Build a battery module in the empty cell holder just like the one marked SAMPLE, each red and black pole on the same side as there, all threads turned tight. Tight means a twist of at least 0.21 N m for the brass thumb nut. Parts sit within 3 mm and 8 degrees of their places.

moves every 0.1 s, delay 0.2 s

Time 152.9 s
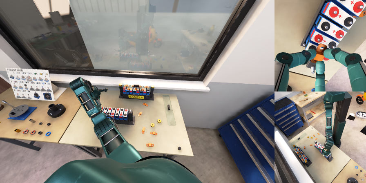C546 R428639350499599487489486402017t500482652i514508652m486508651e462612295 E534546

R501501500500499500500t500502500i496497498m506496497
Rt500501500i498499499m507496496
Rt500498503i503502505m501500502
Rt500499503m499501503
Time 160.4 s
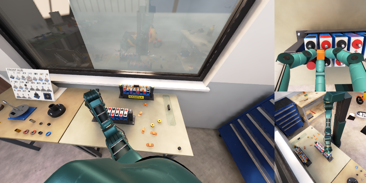C546 R429646346501599513579507439015t500484652i516509652m490506653e473629285 E534546

hold
Rt500508497m509495495
hold
hold
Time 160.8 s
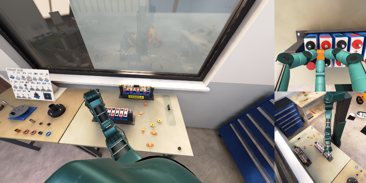C546 R429646346501599513579507439012t500485651i515508651m491505651e473629285 E534546

R500499501
R500497501
R500494501t500507497i492494496m506496497
R500491502499499500500t500505498i494495497m504497498
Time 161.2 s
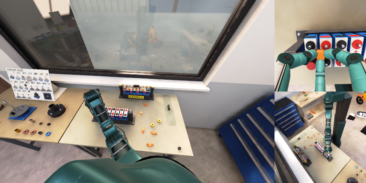C546 R429646346501599512579507439012t500485652i515508651m491505651e473629285 E534546

R500491504497499500500i494495497
R499492507495499500500i494495497
R499494510492499500500i494495497
R499496510492498501500t500506497i494495497
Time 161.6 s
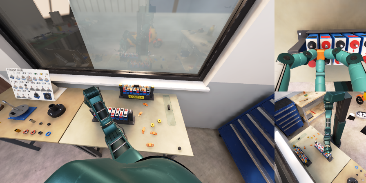C546 R429642348501600509579505440012t500484652i515509651m491505651e472627288 E534546

R500498507494499501500i494494497
R500499504496499501500i494494496
Ri494494497
R500499500499500500500i494494497
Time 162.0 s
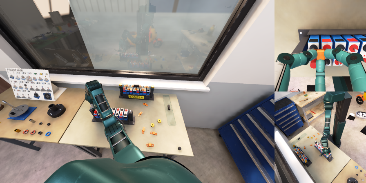C546 R429641351500600499581499441012t500485652i515509652m491505651e472621294 E534546

Ri494494497
Ri494494497m504497498
Ri494494496
R500501500501500500500i494493496
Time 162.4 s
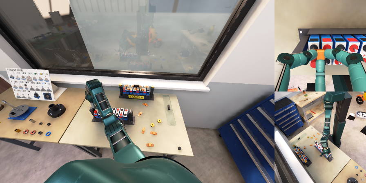C546 R429641351500600497581498441012t500485652i515509652m491505651e472620296 E534546

Ri494493496
R500502499502501500500i494494496
R500504499502502501500i494493497m504497498
R500505499i494493497m504497498
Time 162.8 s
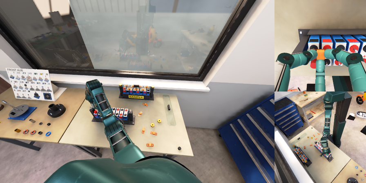C546 R429641351500600499581499441012t500485652i515509651m491505652e472620295 E534546

R500505499501501500500i494493497m504497498
R500505500i494493496m504497498
R500504500i494493496m504497498
R500503500i494493496m503497498
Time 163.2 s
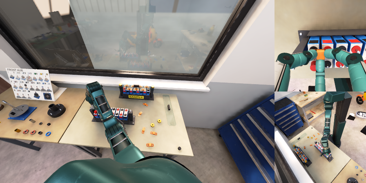C546 R429643351500600501579501439012t500485652i515509652m491505652e472622293 E534546

R500503499t500507497i494493496m504497498
Ri493492496m505496497
Rt501509496i492491495m507495496
Ri491491495m507495496
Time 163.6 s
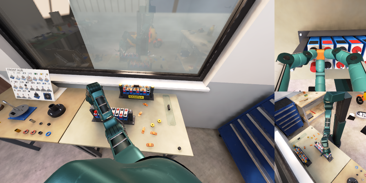C546 R429644351499600501579501439012t500484652i515508651m491505652e472623293 E534546

Ri492491495m507495496
Rt500507497i494493496m505497497
R500502499t500502499i498498499m502499499
R500501499t500499500i501500500m499500500
Rt500499500i501501500m499501500
R500501500t500498500i502501500m498501500
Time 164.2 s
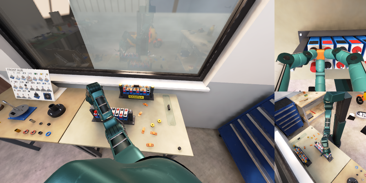C546 R429644351500600501579501439012t500484652i515509651m491505652e472623293 E534546

Rt500498500i502501500m498501500
Rt500494500i506504501m493504500
Rt500492500i510506502m490506501
Rt500494500i512507502m490506501
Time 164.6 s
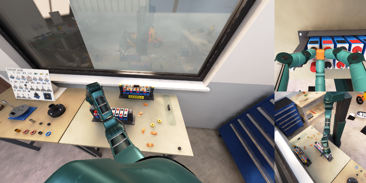C546 R429644351500600501579501439016t500482652i516509651m489506652e472622293 E534546

hold
Ri501500500
R500497500i496498500
R500492500501499500500
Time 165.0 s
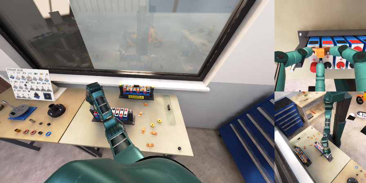C546 R429644351500600501579501439037t500474652i527515652m479512653e473623293 E534546

R503488502503496497500
R508487505506491494500
R514489511511483489500
R521493516515475483500
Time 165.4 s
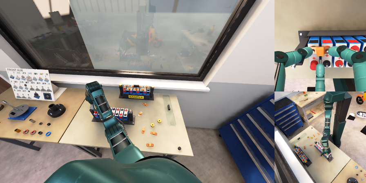C546 R429641351501600503581500441035t500474652i523513652m478513653e472621294 E534546

R526497520517469478500
R529501524518465474500
R530502525518464472500
R530502525516465471500
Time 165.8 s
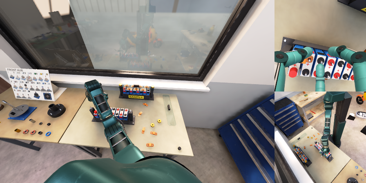C546 R438638358520594527595488472035t500474652i523513652m478513653e472621294 E534546

R531502525513465470500
R530501525511465470500
R529501524509466470500
R529502522507468469500
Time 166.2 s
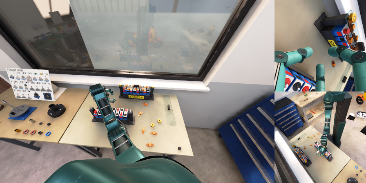C546 R453638370533571562584448515035t500474652i523513652m478513653e476626291 E534546

R529501520505469469500
R529501518503469469500
R529501516500470469500
R529502514498471468500
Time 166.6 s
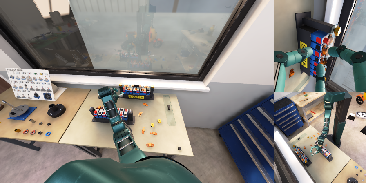C546 R465638380524550583537416540035t500474652i523513652m478513653e482630289 E534546

R529503512495471468500
R529503509492471469500
R530504505489472469500
R532506503485473470500
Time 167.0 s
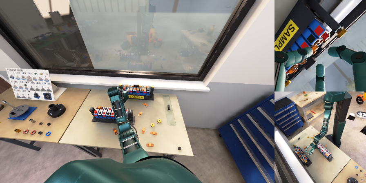C546 R478639386507546588475415546035t500474652i523513652m478513653e488632290 E534546

R534507500481474471500
R536508498477474472500
R540508496472474474500
R543507495468475477500
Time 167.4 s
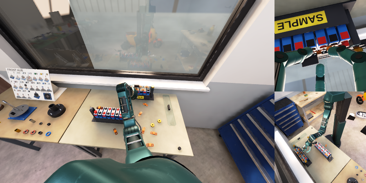C546 R492642387497565576424449540035t500474652i523513652m478513653e494629295 E534546

R544507494467476482500
R542508492467478487500
R534512492474483491500
R523518494482488494500
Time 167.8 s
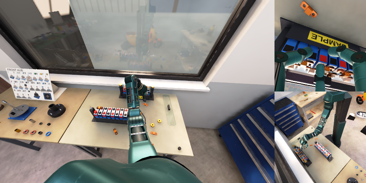C546 R511646384500593537402492519035t500474652i523513652m478513653e500619306 E534546

R513526497490493497500
R504532499
R500532500
R499528500
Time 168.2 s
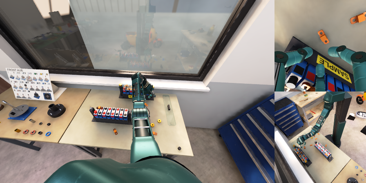C546 R522654380504600508400504499035t500474652i523513652m478513653e504612311 E534546

R499521500
R500514499
R500507500
hold
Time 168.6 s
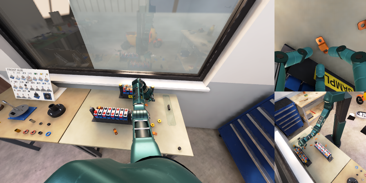C546 R522667380504600508400504499035t500474652i523513652m478513653e504614310 E534546

hold
R500501500
R500504499
R500508499
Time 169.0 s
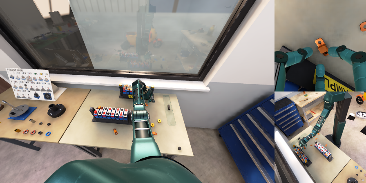C546 R522669380504600508400504499035t500474652i523513652m478513653e504614310 E534546

R500511500500499500500
R500512500
R500511500
R500508500
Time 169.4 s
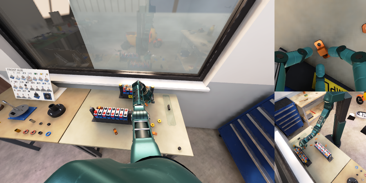C546 R522671380504600508400504499035t500474652i523513652m478513653e504615309 E534546

R500504500
R500502500
hold
hold
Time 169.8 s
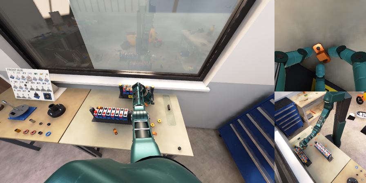C546 R522675380504600508400504498035t500474652i523513652m478513653e504614309 E534546

Rt500502501i498499501m503498500
Rt500504501i497498501m505497500
Rt500505500i496498500
Rt500506500i496498500m505497500
Rt500506500i496498500m505497500
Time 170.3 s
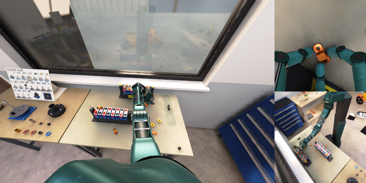C546 R522675380504600508400504498031t500476653i521512652m480512653e504614310 E534546

Rt500505500i496498500m505497500
Rt500506500i496498501m505497500
Rt500506499i501500500m501499499
Rt500503498i497498498m505497497
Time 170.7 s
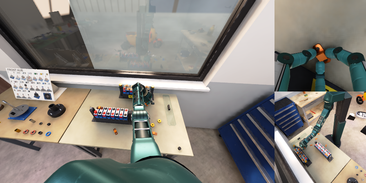C546 R522675380504600508400504498020t500483653i517510652m485509653e504614309 E534546

Rt500506496i492496496m509495495
Rt500508495i488493494m513493493
Rt500509496
hold
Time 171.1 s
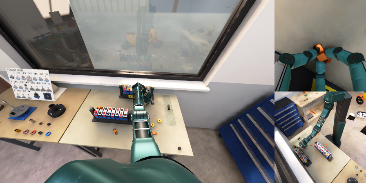C546 R522676380504600508400504498018t500484653i517510652m486508653e504614309 E534546

hold
R500499500
R500494500m512494494e500493501
R500488500e500485501
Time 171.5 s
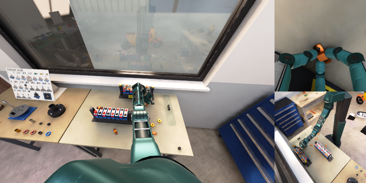C546 R522676380504600508400504498017t500485652i517510652m486508653e504615309 E534546

R500481500500500500500e500480501
R500477499e500479501
R500472500e500478501
R500474500e500478500
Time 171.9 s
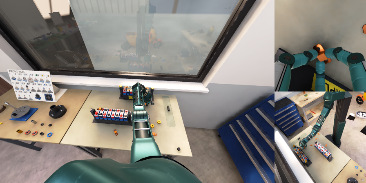C546 R522676380504600508400504498017t500485652i517510652m486508653e504614309 E534546

R500477500e500478500
R500479500m512495494e500478501
R500479500m512495494e500478501
R500478500m512495494e500479500
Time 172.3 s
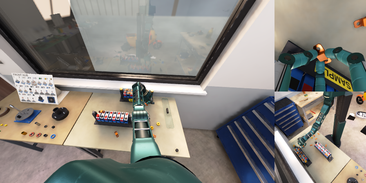C546 R522674380504600508400504498017t500485652i517510652m486508653e504614309 E534546

R500480500m512495494e500479500
R500480499m512495494e500479500
R500478499i488494495m512495494e500479500
R500477500i488494495m512495494e500478500
